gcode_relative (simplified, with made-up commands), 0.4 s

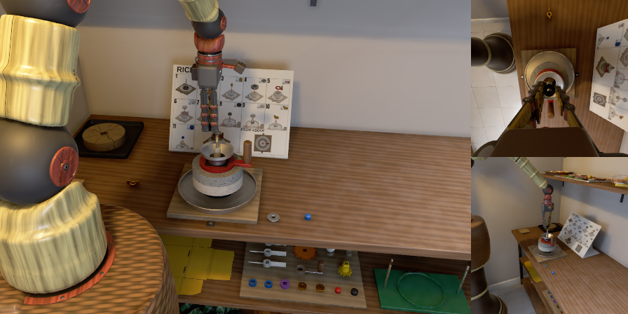R 596 -280 250, 0 0 -100, 98 -21 0, 26. Base. Camera -502 -225 840, 84 -10 -54, -11 -99 1

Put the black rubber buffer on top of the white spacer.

G91 G1 X-1.2 Y-5.8 Z-0.8 A0.0 B0.0 C0.0 S0.3
